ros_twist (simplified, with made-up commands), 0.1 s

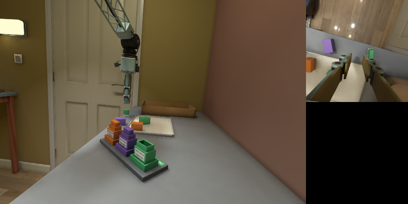R 931 347 122, -2 -1 -100, 66 75 -2, 35. Base. Camera 441 -385 252, 69 71 -15, 72 -69 8

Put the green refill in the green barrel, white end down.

twist: {linear: {x: 0.085, y: 0.133, z: -0.073}, angular: {x: 0.03, y: -0.01, z: 0.36}}
gripper: {position: 0.035}
cmd_vel: {linear: {x: 0.000, y: 0.000}, angular: {z: 0.00}}
